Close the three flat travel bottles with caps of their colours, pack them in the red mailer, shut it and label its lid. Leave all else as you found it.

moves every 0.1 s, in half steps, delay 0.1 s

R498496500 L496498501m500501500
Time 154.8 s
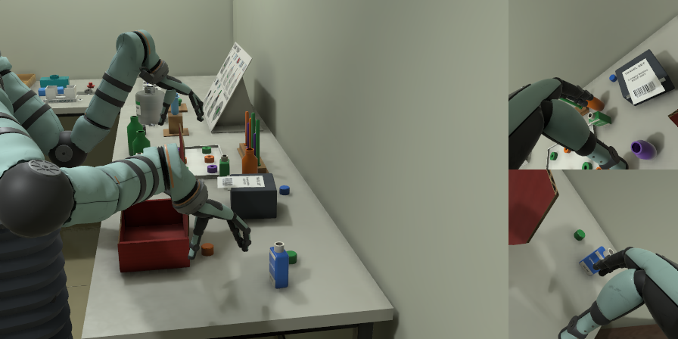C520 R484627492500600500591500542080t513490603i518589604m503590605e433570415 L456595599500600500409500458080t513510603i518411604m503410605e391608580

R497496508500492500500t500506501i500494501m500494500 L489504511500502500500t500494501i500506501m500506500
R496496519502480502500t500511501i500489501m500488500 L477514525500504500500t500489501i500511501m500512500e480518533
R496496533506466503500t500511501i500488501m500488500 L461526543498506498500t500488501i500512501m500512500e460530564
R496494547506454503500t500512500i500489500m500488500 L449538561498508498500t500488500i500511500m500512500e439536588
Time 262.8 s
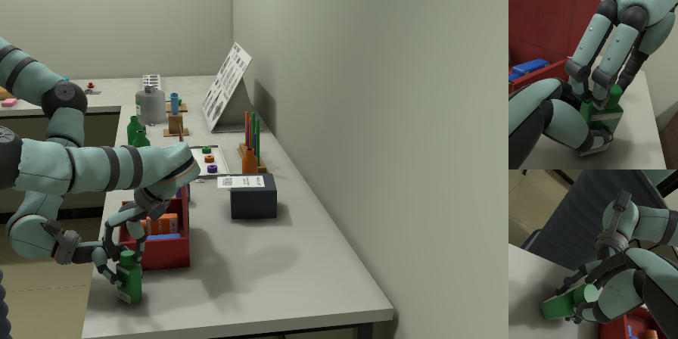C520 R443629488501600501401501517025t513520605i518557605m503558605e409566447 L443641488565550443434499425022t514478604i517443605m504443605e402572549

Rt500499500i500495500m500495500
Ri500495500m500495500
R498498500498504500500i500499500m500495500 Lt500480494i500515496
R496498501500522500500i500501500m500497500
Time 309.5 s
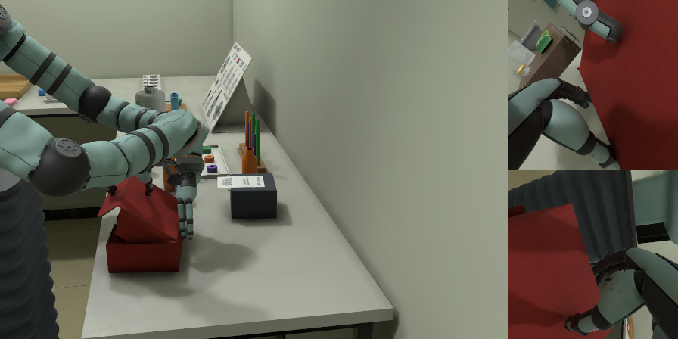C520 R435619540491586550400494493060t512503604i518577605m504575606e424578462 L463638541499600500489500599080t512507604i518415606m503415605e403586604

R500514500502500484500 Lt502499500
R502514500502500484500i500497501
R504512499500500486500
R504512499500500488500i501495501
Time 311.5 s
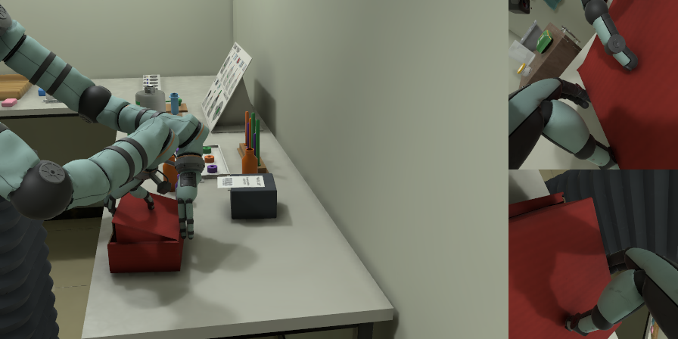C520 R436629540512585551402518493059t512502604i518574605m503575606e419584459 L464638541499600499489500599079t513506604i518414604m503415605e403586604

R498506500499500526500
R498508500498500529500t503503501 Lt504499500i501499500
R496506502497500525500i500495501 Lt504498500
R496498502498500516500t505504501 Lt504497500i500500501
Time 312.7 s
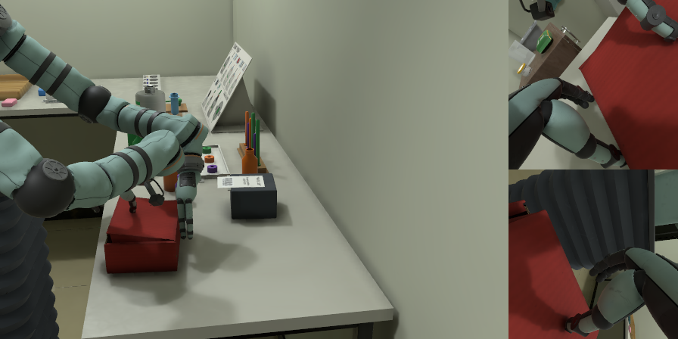C520 R425628540486586549401488494062t511501604i518575605m503576605e419585460 L463638541499600500488500599079t514506604i517414605m503415605e403586604

R496514501
R498514500t502503500 Lt499500500
R498512500t503503500
Rt503504500
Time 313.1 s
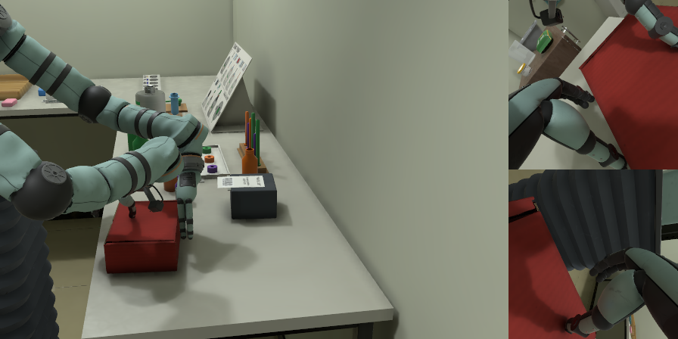C520 R425631540486586549401488494062t511501604i518575605m503576605e418586461 L463638541499600500488500599079t513507604i517414605m503415605e403586604

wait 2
Rt504504501
R496492501 L500486500
R496476501 L504466499
R498462502500500500500t500506500i500494500m500495500 L506448501
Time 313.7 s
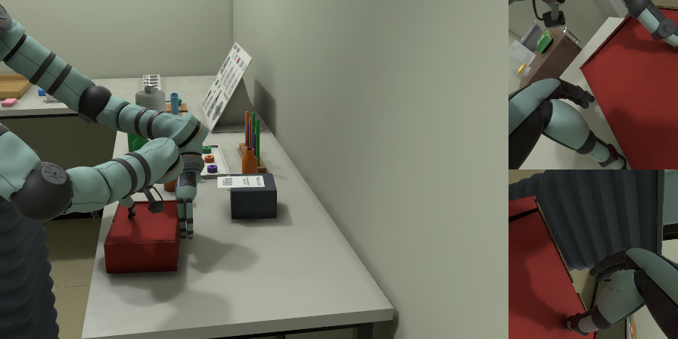C520 R425631540486586549401488494059t513504605i518575605m503576605e418586461 L464637541499600500488500599079t513507604i517414605m503415605e403586604

R499456508499500496500t498510500i500489500m500489500 L510436501
R502456528500500484500t498511500i500488500m500488500 L514428500
R506462560501500462500t499511500i500488500m500488500 L519420504
R507470588501500443500t500505499i500496499m500498499e512492561 L523414503
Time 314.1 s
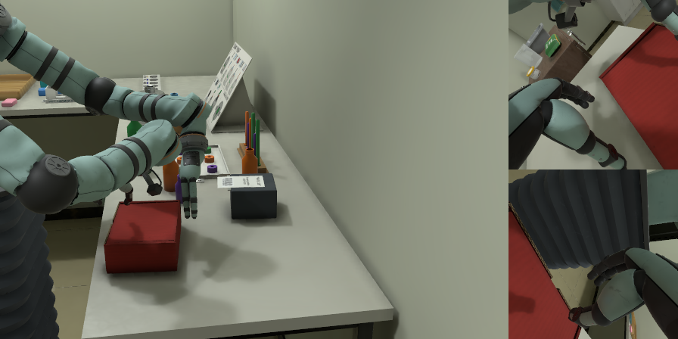C520 R426622544495587549400497494037t513515605i518564605m503565605e422582464 L467622542500600500488500599079t513507604i517414605m503415605e408579607

R509474604502500435500t500499500i500499500m500499500e508492578 L525412505
R510476612501500431500t500502500i500498500m500497500e505488588 L525414505
R512480611501500429500t501510498i500493499m500495499e500486595 L525416505
R527492599503498429500t500501500i500499500m500499500 L521426503
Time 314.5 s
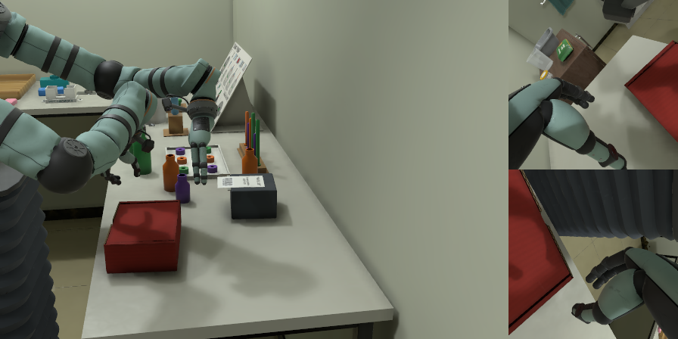C520 R430617568536579549411545493030t513518605i518560605m503561605e423579483 L473604543499600500488500599079t513507604i517414605m503415605e415568607

R551516580504498433500t500504499i500498500m500498500 L512450500
R572538557504500435500t499497501i500502501m500499501 L506474499
R585550533502500433500m500499500 L502488498
R591552515502500433500
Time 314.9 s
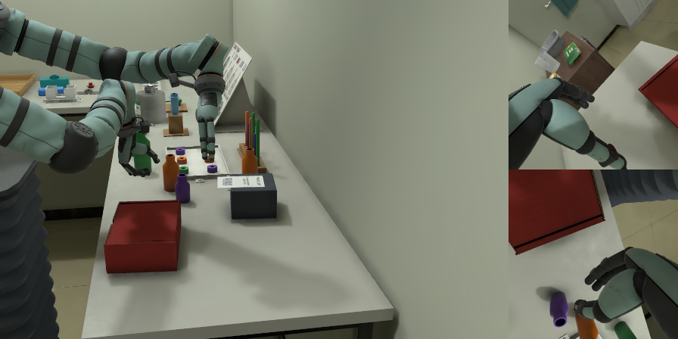C520 R444621584569551551444582494024t513521604i518558605m503559605e419579495 L476595543499600499488500599079t513507604i517414605m503415605e417563606

R589550505502500435500e490500519
R577544500501500443500e495490525
R556530499501498460500e495490525
R536518495501498476500e494494519
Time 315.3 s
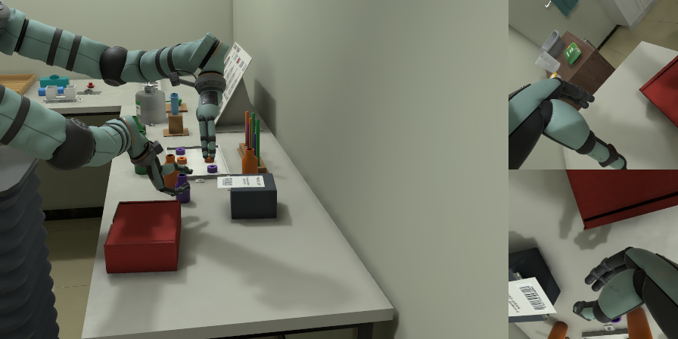C520 R463631586584516551484599495026t513520605i518559605m503559605e417578500 L476595543499600500488500599079t513507604i517414605m503415605e417563606

R516506496500500488500e495496511
hold
hold
hold
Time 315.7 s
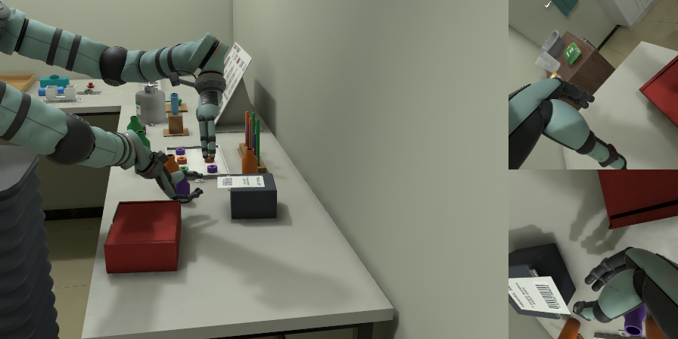C520 R466632586585509552492600495026t513520605i518559605m503559605e417578501 L476595543499600499488500599079t513507604i517414605m503415605e417563606

hold
hold
R498498496
L496496497
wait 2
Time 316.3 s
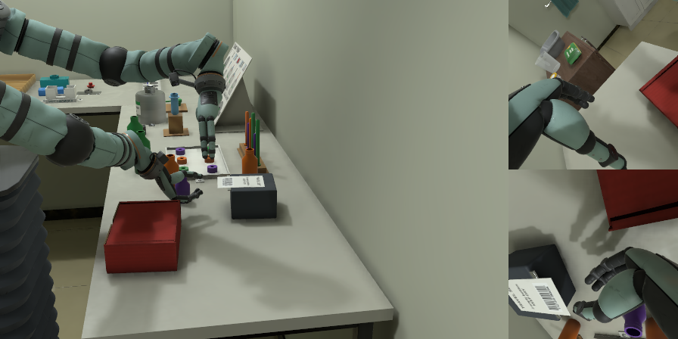C520 R466632586585509552492600495026t513520605i518559605m503559605e417578501 L476594543499600499488500599079t513507604i517414605m503415605e417563606

hold
R514496502
R529496506
R533496506
R531494506
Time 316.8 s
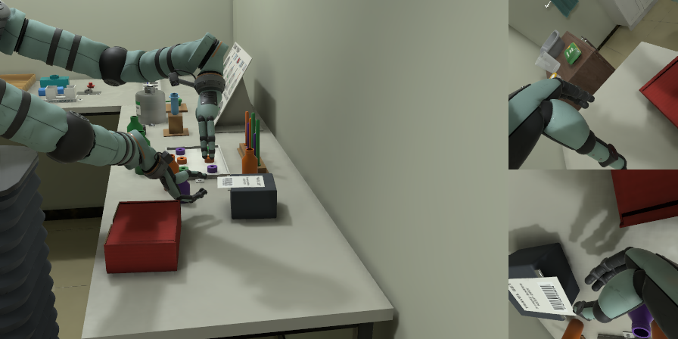C520 R470632587585509552492600495026t513520605i518559605m503559605e416576503 L476594543499600500488500599079t513507604i517414605m503415605e417563606

R527494507
R525496507
R523496505
R519496504
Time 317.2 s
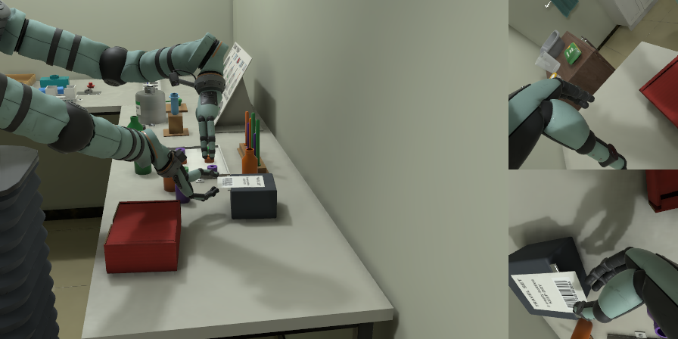C520 R478632589585509552492600495026t513520605i518559605m503559605e414573511 L476594543499600499488500599079t513507604i517414605m503415605e417563606

R510496501
hold
hold
Rt500504500i500497500m500498500
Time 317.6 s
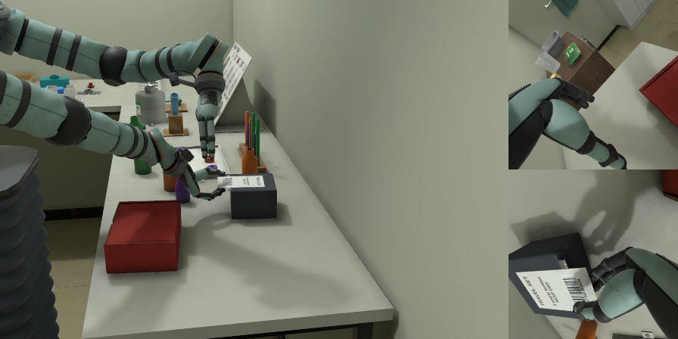C520 R480632590585509552492600495026t513520605i518559605m503559605e412572513 L476594543499600499488500599079t513507604i517414605m503415605e417563606

Rt500506500i500495500m500495500
Rt500506500i500494500
Rt500505500i500494500m500495500
Rt500505500i500494500m500495500
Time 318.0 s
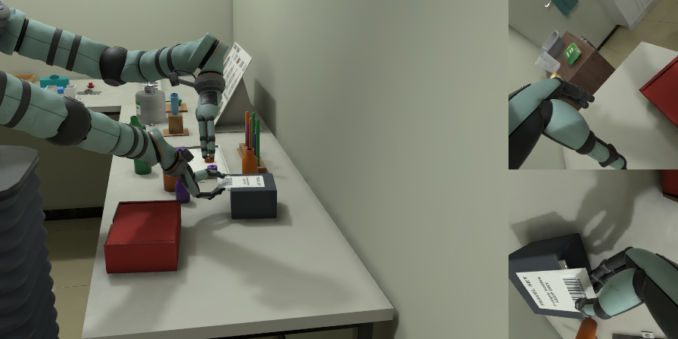C520 R480632590585509552492600495014t513526605i518553606m503554605e412572513 L476594543499600499488500599079t513507604i517414605m503415605e417563606

Rt500505500i500494500m500495500
Rt500505500i500494500m500495500
Rt500505500i500494500m500495500
Rt500505500i500494500m500495500
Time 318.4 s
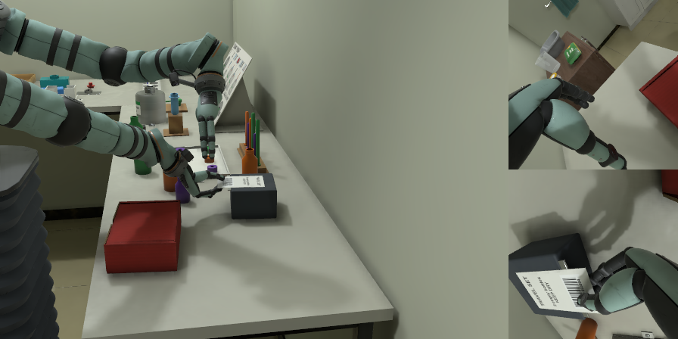C520 R480632590585509552492600495004t513531605i518547606m503548605e412572513 L476594543499600499488500599079t513507604i517414605m503415605e417563606

Rt500505500m500495500
Rt500503499m500499500
Rt501509496i499493497m500499499
Rt501515493i499490495m500498497
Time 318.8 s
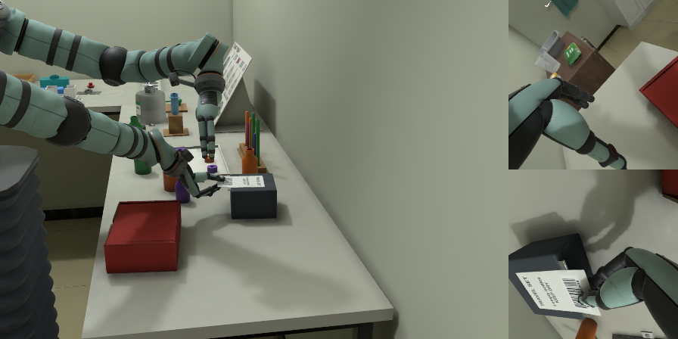C520 R480632590585509552492600495000t513533605i518543606m503544605e412572513 L476594543499600499488500599079t513507604i517414605m503415605e417563606

Rt502518493i499489495m500497498
Rt502519493m500496499
hold
Rt502518493
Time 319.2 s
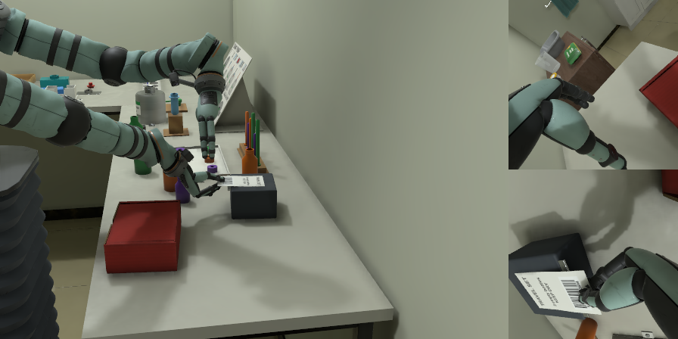C520 R480632590585509552492600495000t513535605i519542606m503544605e412572513 L476594543499600499488500599079t513507604i517414605m503415605e417563606

Ri498489495m501496498
hold
hold
R498496496
